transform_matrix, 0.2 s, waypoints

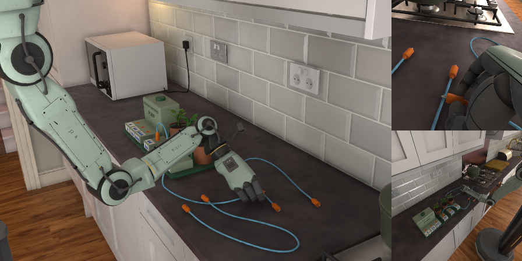R 629 -211 10, 41 -24 -88, -50 -87 0, 1, tips 22 41 128, 25 69 130, 8 53 77, -14 50 70. Base. Camera -292 -924 711, 64 67 -38, 71 -70 -6
matrix: 0.762 -0.502 0.409 0.629 -0.442 -0.865 -0.238 -0.211 0.473 0.000 -0.881 0.010; gripper: 0.001; thumb: 0.022 0.041 0.128; index: 0.025 0.069 0.130; middle: 0.008 0.053 0.077; ring: -0.014 0.050 0.070
base: 0.000 0.000 0.000

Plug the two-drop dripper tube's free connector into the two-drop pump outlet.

matrix: 0.789 -0.456 0.411 0.623 -0.389 -0.890 -0.238 -0.184 0.474 0.028 -0.880 0.036; gripper: 0.000; thumb: 0.024 0.049 0.125; index: 0.026 0.062 0.127; middle: 0.008 0.054 0.076; ring: -0.014 0.050 0.068
